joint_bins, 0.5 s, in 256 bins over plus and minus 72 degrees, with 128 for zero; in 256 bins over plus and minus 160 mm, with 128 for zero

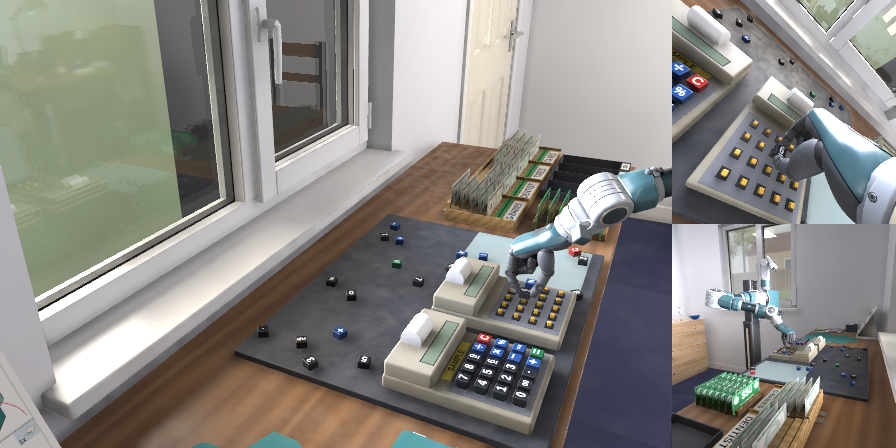R joints 77 103 -95 134 52 -46 46, 380 -344 825, 0 0 -100, 100 0 0, 6, tips 15 32 124, 15 62 125, 7 45 62, -10 42 56, -22 42 51. Torso joints 596. Base. Camera 224 684 1413, 43 -80 -42, -88 -47 -1

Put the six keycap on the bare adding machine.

127 127 127 127 126 129 130 0 128 128 128 128 128 128 128 128 128 128 128 128 128 128 128 128 128 128 128
